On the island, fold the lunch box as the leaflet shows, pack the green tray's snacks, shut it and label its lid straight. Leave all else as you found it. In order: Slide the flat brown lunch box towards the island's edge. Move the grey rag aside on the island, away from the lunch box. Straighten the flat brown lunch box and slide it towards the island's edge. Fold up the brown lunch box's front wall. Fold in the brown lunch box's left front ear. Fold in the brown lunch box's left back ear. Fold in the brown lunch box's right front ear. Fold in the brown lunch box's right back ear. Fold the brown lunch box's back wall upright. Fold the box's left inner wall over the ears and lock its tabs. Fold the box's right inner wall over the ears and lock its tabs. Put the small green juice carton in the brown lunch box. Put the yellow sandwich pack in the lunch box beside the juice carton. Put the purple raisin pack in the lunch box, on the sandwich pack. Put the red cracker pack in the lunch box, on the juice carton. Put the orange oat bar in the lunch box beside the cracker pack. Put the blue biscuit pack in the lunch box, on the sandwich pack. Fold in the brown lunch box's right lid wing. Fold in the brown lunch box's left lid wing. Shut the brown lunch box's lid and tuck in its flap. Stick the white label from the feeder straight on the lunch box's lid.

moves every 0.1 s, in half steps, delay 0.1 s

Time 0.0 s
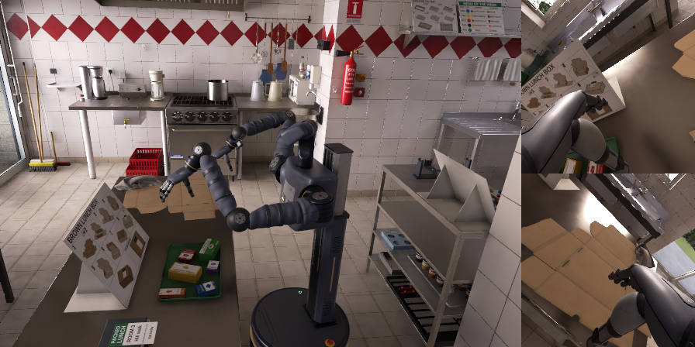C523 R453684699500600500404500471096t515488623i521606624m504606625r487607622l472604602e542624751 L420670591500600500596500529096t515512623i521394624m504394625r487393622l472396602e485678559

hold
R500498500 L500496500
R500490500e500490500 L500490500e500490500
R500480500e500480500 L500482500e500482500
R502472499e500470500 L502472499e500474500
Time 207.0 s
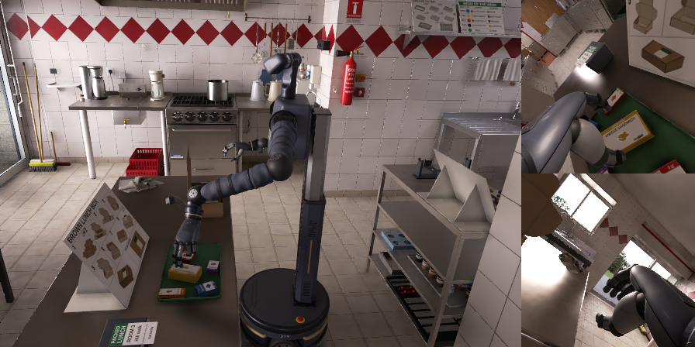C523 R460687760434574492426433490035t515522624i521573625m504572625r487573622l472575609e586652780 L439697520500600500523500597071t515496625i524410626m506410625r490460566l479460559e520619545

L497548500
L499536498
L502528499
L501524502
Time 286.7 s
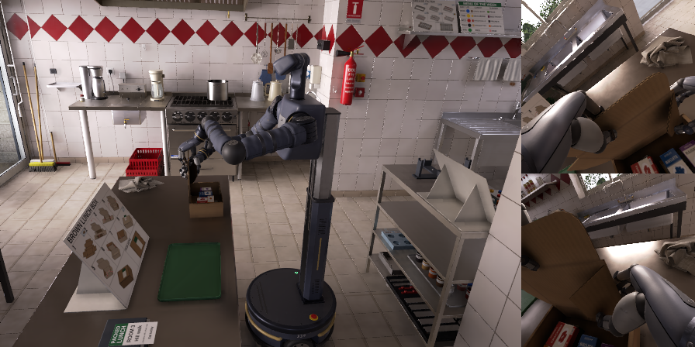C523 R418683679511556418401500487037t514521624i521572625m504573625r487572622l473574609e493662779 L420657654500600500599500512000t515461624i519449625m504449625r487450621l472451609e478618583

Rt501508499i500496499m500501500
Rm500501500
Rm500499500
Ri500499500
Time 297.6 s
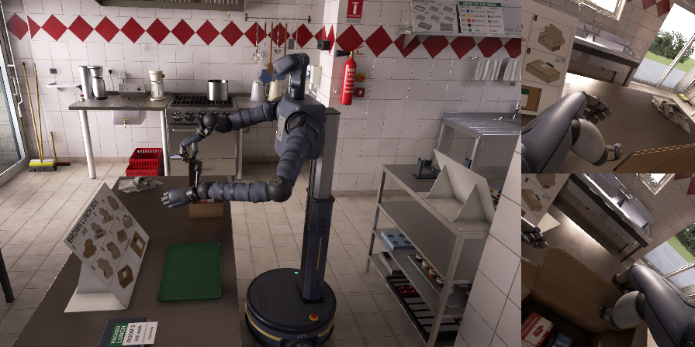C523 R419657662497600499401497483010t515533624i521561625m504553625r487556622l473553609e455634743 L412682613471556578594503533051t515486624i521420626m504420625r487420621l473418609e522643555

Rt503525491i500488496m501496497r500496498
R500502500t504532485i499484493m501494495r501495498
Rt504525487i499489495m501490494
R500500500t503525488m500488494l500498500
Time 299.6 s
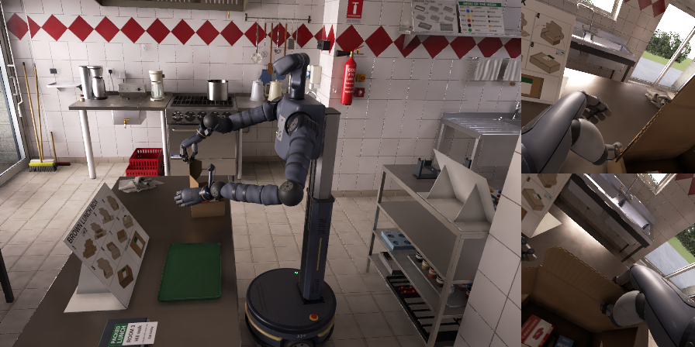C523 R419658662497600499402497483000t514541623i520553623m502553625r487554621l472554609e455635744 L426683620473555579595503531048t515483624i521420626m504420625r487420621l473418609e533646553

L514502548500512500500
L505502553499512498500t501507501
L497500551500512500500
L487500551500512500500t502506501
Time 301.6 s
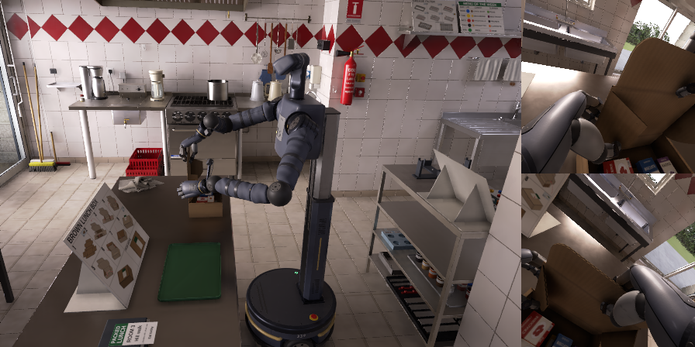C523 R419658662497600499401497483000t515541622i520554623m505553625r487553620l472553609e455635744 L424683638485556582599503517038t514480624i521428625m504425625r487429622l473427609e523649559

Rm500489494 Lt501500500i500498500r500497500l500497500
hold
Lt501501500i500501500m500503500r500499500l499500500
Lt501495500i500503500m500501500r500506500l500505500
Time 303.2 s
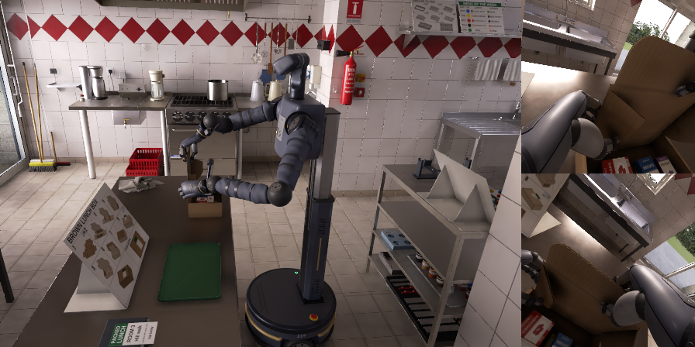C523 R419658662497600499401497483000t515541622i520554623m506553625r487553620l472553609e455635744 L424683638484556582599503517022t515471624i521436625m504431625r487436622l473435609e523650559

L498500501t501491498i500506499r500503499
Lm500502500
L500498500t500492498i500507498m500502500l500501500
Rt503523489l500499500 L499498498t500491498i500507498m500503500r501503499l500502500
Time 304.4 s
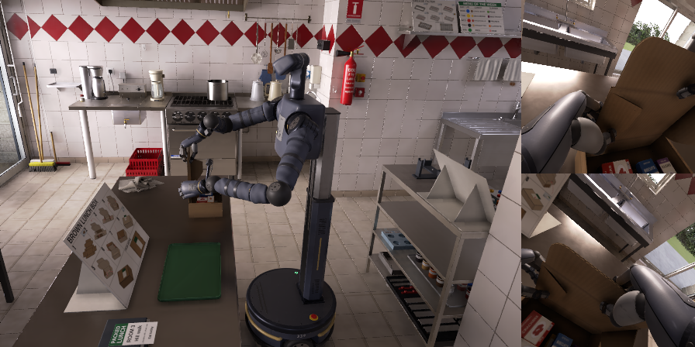C523 R419658662497600499402497483000t516541623i520553623m506553625r487553620l473553609e455635744 L424683637484556582599503517003t516460622i521442625m504440624r487441620l473441609e523649559

L505500489t500489496i499511496
L505500487t500496499i500503499m500501500r500501500l500499500e502484489
L505500487t500501500i501499500m500499500r499499500
L506500484t500502500i501498500m500497500r499497500l500497500
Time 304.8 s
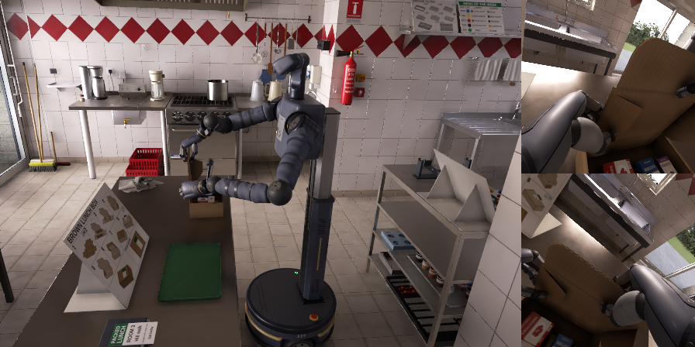C523 R419658662497600499402497483000t516541623i520553623m506553625r487553620l473553609e455635743 L425683636484555582599503517005t516461623i521441625m504441624r488441621l473441609e523647558

L507500483t500499500i500501500m500499500r500499500l500499500
L506498481498498501500t500499499i500501499m500499500r500499500l500499500
L506500481498496501500t500501499i500499499m500497500r500497500l500496500
L507500475500492500500t500508500i500493499m500492500r500493500l500492500
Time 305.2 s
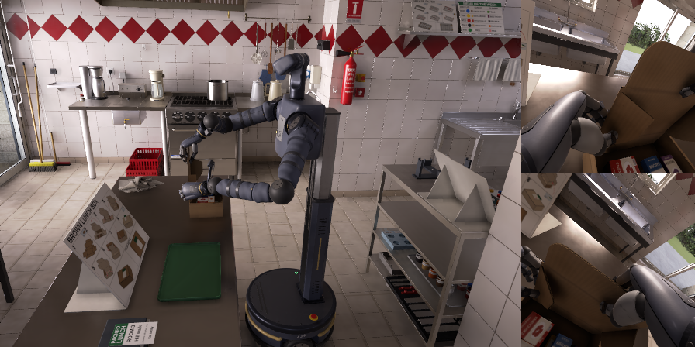C523 R419658662497600499402497483000t516541623i520553623m506553625r487553620l473553609e455635743 L426683632483556581598504518013t516465623i521437625m504437624r487438621l473438609e525646556

L504500468502488499500i499495499m500494500r500496500
L499500467500486500500t500511501i499492500m500493501r500493501l500491500
L494500470500488500500i500496501m500497501
L495500482t500505501m500499501
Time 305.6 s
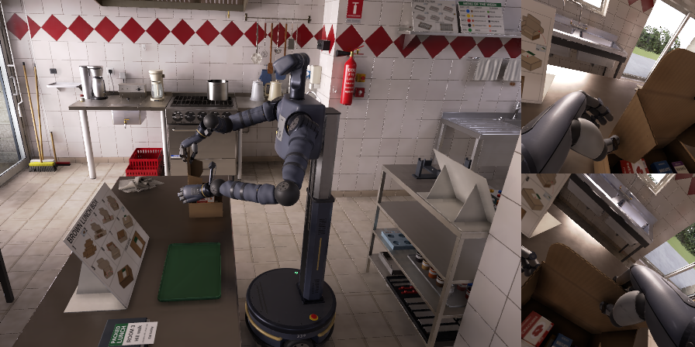C523 R419658662497600499402497483000t516541623i520553623m506553625r487553620l473553609e455635744 L426683625476556580596503527032t515476624i521429625m504429625r487430622l473427610e530647555

L498500494500498500500
hold
hold
L498498501
hold
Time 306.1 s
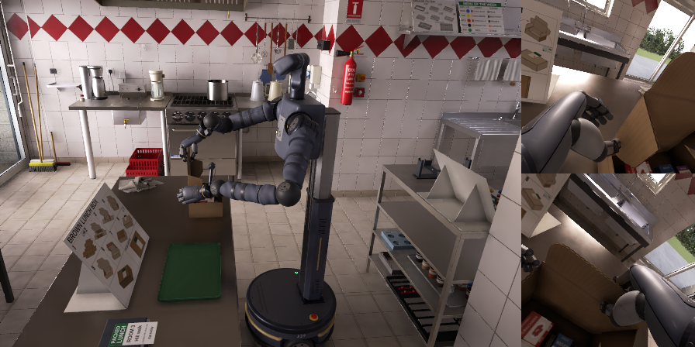C523 R419658662497600499402497483000t516541623i520553623m506553625r487553620l473553609e455635744 L425683624475556579596503528033t515478625i521429626m504429626r487429622l473426609e531647555

L503500500501504504500
L509502499498510511500
L514502495497516517500
L509504489495512518500e467418470
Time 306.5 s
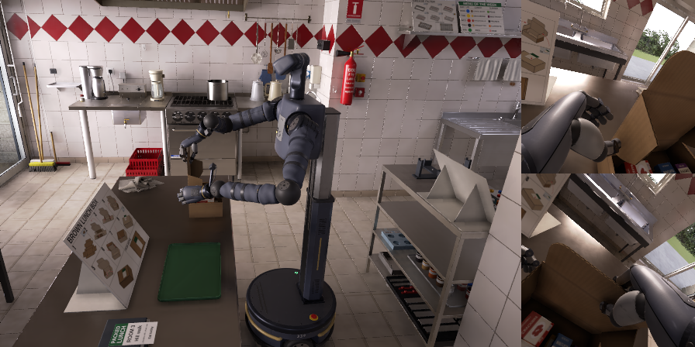C523 R419658662497600499402497483000t516541623i520554623m506553625r487553620l473553609e455635744 L427683624477555580597509522033t515478625i521429626m504429626r487429622l473426609e529641552

Rt502523490m499488494r501497499l501498499 L505504482495508518500e462418478
L511504492496512515500e468440489
L515504497497516517500e479464495
Rt501523489i500490495m498487493 L517506500495520521500
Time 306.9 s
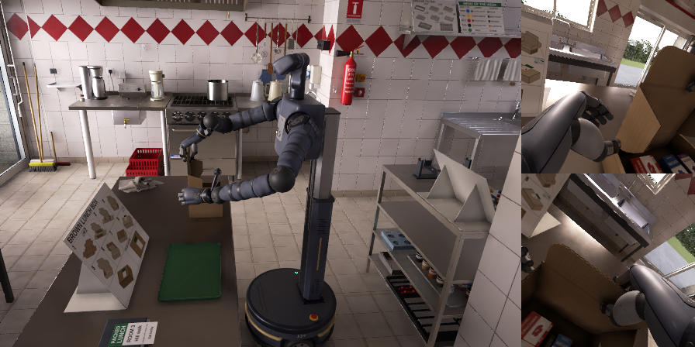C523 R419658662497600499402497483000t516541623i520553623m507553625r488553620l473552609e455635744 L428684622476554581597522513033t515478625i521429626m504429626r487429622l473426609e522628549

L518506502494522526500
L518508502492522527500
Ri499492496m497486491 L520510501492522527500
L522510500495522528500
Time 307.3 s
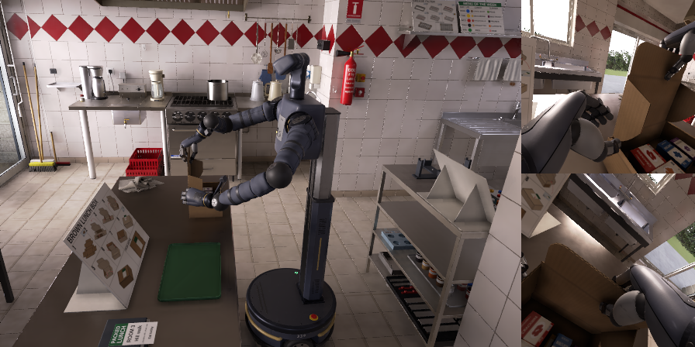C523 R419658662497600499401497483000t516540623i521553623m508552625r488553620l473552608e455635744 L432685622479554581591541497033t515478625i521429626m504429626r487429622l473426609e520627549

Rt502524489i500491496m498488493 L523510501495524528500t500499500l499501500
Ri500490496m501494497 L524510503492524527500
Rm503496499 L522508504495522528500
L522510504495522528500
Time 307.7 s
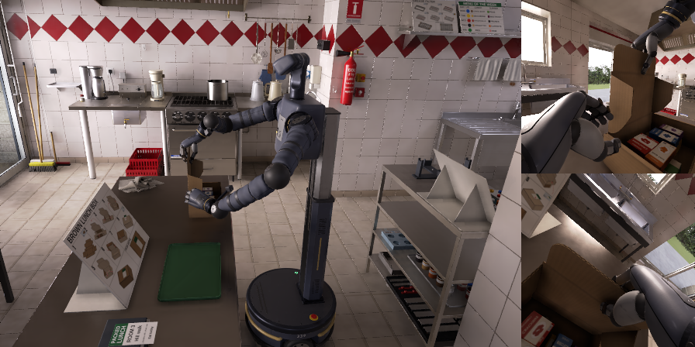C523 R419658662497600499402497483000t515541623i521553623m502553624r488553620l473552608e455635744 L438687622481554582579558480033t515477625i521429626m504429626r487429622l472427609e519628550

Rt503523489m502492496l500499500 L521510502494524526500
Rt503524489i499488495m501488495 L519510503494524526500
L518510505494524526500i500501500m500501500r500501500
L516510506494524526500
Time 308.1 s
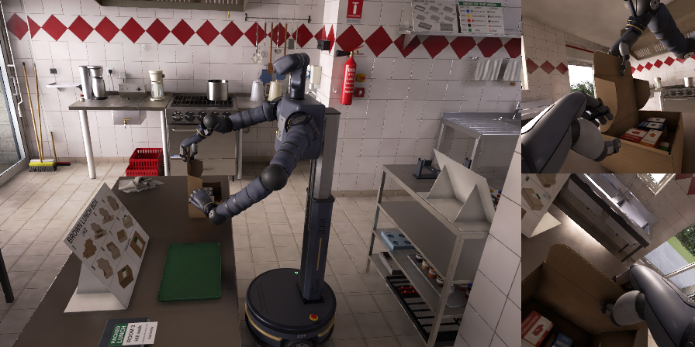C523 R419658662497600499402497483000t515541623i521553624m503553625r488553621l473552609e455635744 L442689623485554583561571465032t515477625i521429626m504429626r487429622l472427609e516631553

Rt503525488m502491495l500498499 L516508506492522527500
L513510505493522529500
L512510506493522529500
L509512506492522527500
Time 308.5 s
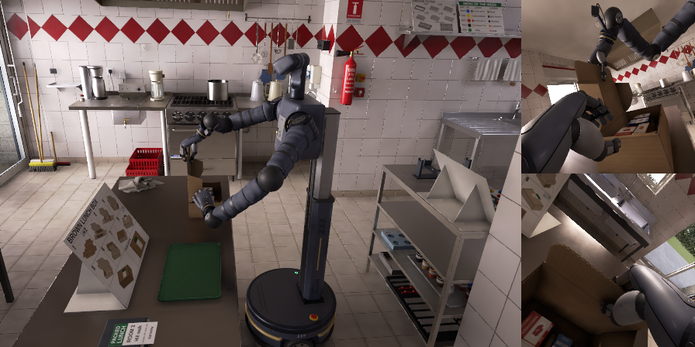C523 R419658662497600499402497483000t515541623i521553624m503552625r488553620l472552608e455635744 L446692624487555582537580452032t515477625i521430626m504430625r487430622l472427609e512633555

Rm501490495r500498500 L509514506494522526500e472506520
L507520510494520526500
L504526512494518523500
L503528508498510514500
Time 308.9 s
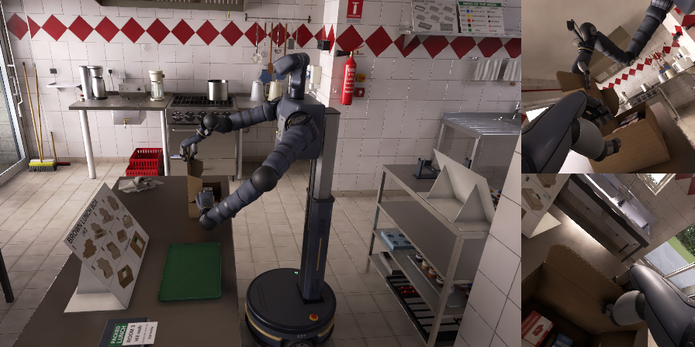C523 R419658662497600499402497483000t515541623i521553624m503552625r488553621l472552608e455635744 L447695626488557581513582444032t515477625i521430626m504430625r487430622l472427609e507636560

Rr501497499l500499500 L500526503
L500526500
L500524500
L500516500
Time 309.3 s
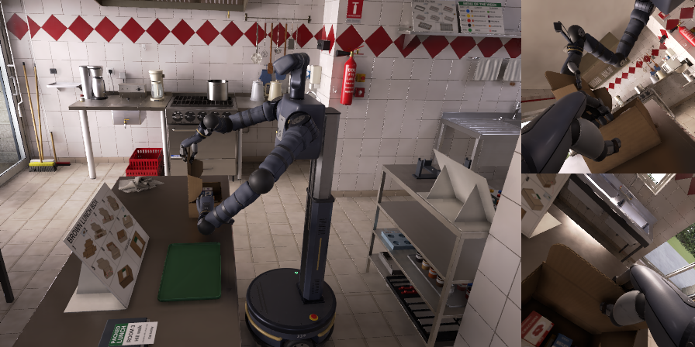C523 R419658662497600499402497483000t515541623i521553624m503552625r488552621l472552609e455635744 L448700626488556582508583444033t515477625i521429626m504428626r487430622l472427609e505639563

Li500502499
Li500504499m500505499
hold
R498502501500502503500 Li500505499m501507499
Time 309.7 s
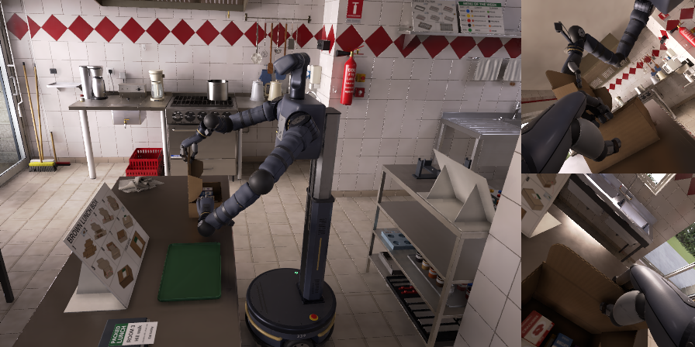C523 R419658662496600499402496483000t515541623i521553624m503552625r488552621l472552609e455635744 L448701626488556582508583445035t515477625i521427626m504426626r487430622l472427609e505640563

R500506500497502517500
R503508500496504529500 Li499506499m500508499
R504510502495504535500 Lm500509498
R503514500494504536500 Li499506499
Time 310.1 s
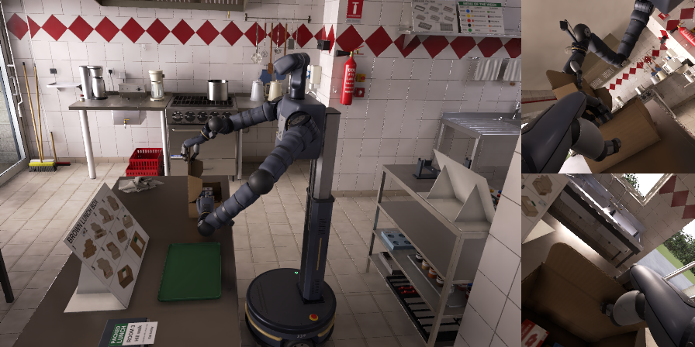C523 R420658662478598497404478485000t515540623i521553624m503552625r488553621l472553609e457637746 L448701626488556582508583445034t515477625i521428625m504427626r487430622l472427609e505640563

R503514500494504536500l500496499 Li500506499m501509498
R503514500495502535500e509516513
R501514502495502535500e508514511 Li500506499m501510498
R501514502494502536500e510518510 Lm500510498
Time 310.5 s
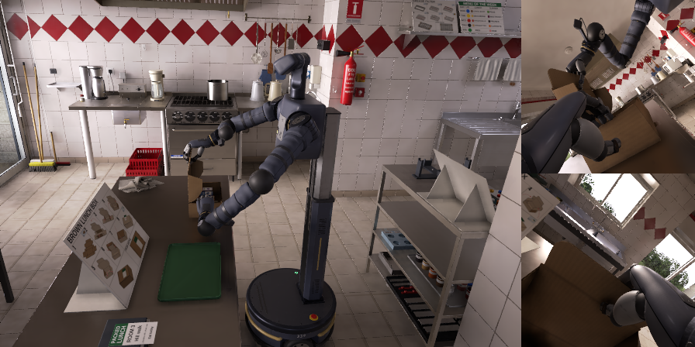C523 R420658662453588493413453486000t515540623i521553624m503552625r488553621l471554610e458640749 L448701626488556582508583445033t515477625i521429625m504428626r487430622l472427609e505640563

R501516502494502536500e512522506
R501516502494502536500e512522504 Lm500510498
R501516502494504536500e513524501
R501516502492504537500e513524498 Lm501510498
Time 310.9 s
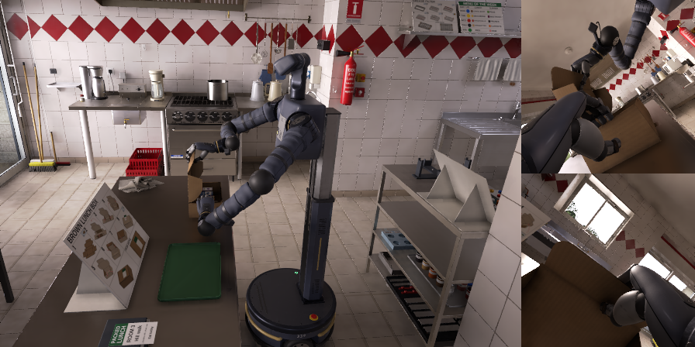C523 R421659662432572490429431488000t515540623i521553624m503552625r488553621l471554610e460644750 L448701626488556582507583445032t515477625i521430625m504428626r487430622l472427609e505640563

R501518502492502537500e513522498 Lm501511497
R501518502492502537500
R500518500494502536500
R498518501494502536500t503524489i500489495r500496498l501494498 Li500505500
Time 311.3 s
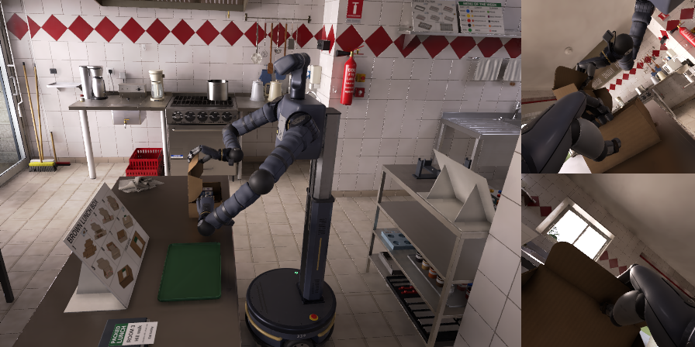C523 R422659662415551488450414491000t515541623i521553624m503552625r488553622l471554610e463647750 L448701626488556582507583445032t515477625i521430625m504429626r487430622l472427609e505640563

R498518501492502537500 Lm501512497
R498518501491502533500e507516485
R497516500494500519500i498491496m502489494l502494498 Lm500512496
R494510499497500502500t502517493i499493497m502492496r500497499l501496499
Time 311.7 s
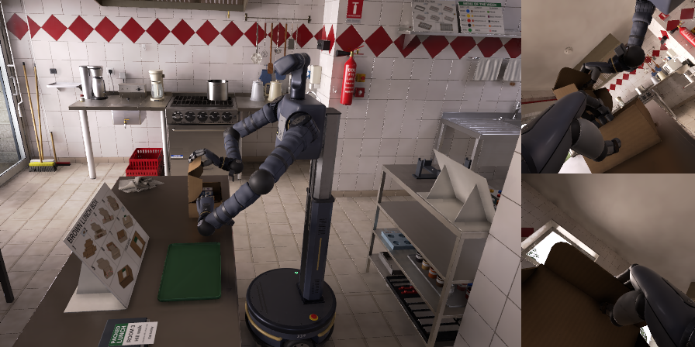C523 R422660662406530486470405494000t515541623i522553624m503553626r488554622l472554610e464650748 L447700626488556582507583445032t515477625i521431626m504429626r487430622l472427609e505640563

R492502499500502483500t500505498i500498499m500497499r500499500l500499500 Li500504499
R489494498501502470500t500499500i501501500m499501500r500501500l500501500
R489490498502502464500t500498500i500502500m499502500r500502500l500501499
R490490500503502469500t500500499i500501500m500501500r500501500l500501500e492484506 Li500503499m501512496
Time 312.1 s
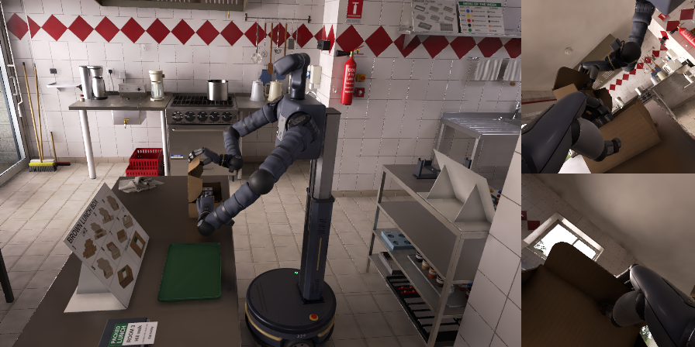C523 R422659662413547488453412493001t515538623i522555624m503554626r487555622l472556610e463648750 L448700626488555582507583445032t515477625i521431626m504429626r487430622l472427609e505640563

R493490500502500474500t500499500i500501500m500501500r500502500l499501500e491484501
R493492500501500480500t500496500i501505500m500507499r500507500l500505500
R494494499502500482500t500493501i500507501m500510500r500508500l500510499
R497492500503500483500t500493501i499505501m501507500l500508499
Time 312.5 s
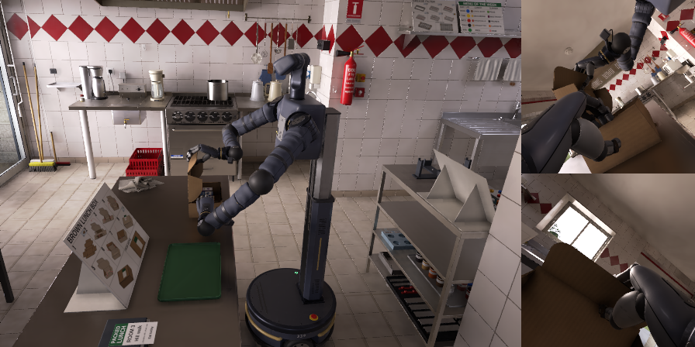C523 R421658662422562489439421491012t515533624i523560624m503561625r487561622l472562610e462646750 L447700626488555582507583445032t515477625i521431625m504429625r487430622l472427609e505640563

R504482499502500489500t500493501i499506501m501506500r500506500l501510499 Li500502500
R510468500501500494500i499505500l500505500
R516460501t500495500i500507500m500506500r500506500l500505500e491484494
R521454502t500497500i500504500m500504500l500502500e490482492 Lm500513496
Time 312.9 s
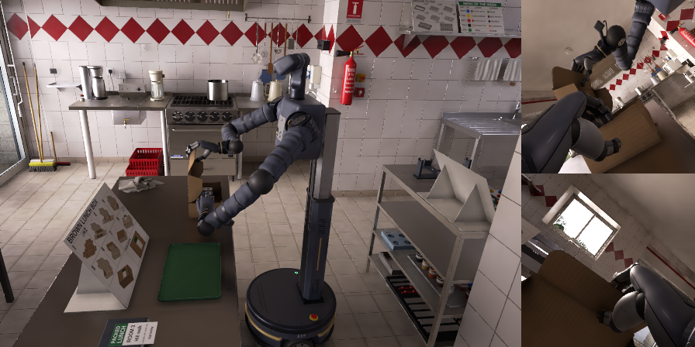C523 R423652663426566489435425490026t515526625i521567625m504567625r487568622l473571609e460643750 L447700626488556582507583445032t515477625i521430625m504429625r487430622l472427609e505640563

R524452503t500495500i500505501m500505500r500505500l500504500e490482492
R521452502i500504500e490484490
R521452502t500495500i500506500m500505500r500505500l500505500e489484488
R518456502e491486487
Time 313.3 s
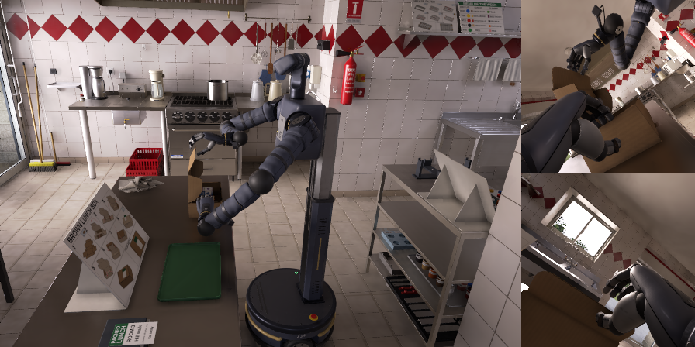C523 R429641664425566489435425490037t514521625i521573625m504573625r487573622l473575609e458640748 L447700626488555582507583445032t515477625i521430625m504429625r487430622l472427609e505640563

R510476500e494490492
Li499502500
R497502500
Li499501499m500514495
hold
